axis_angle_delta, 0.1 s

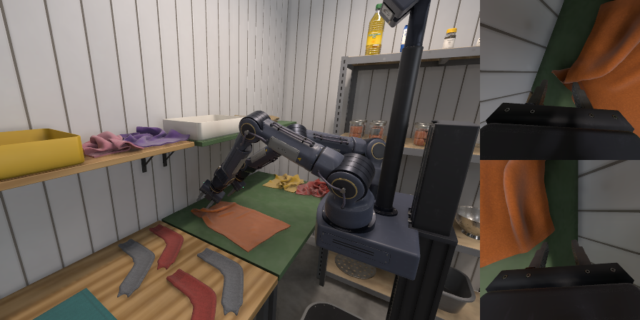R 710 -26 79, 64 0 -77, 77 0 64, 46. L 711 156 77, 64 0 -77, -72 -35 -60, 49. Base. Camera -39 904 585, 56 -79 -27, -82 -58 1

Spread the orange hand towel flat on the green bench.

right position: -1.1 -0.8 0.6; rotation: 0.57 0.82 0.00 2.2
left position: -1.1 0.4 0.6; rotation: 0.54 0.51 -0.67 1.9
base: 0.0 0.0 0.0
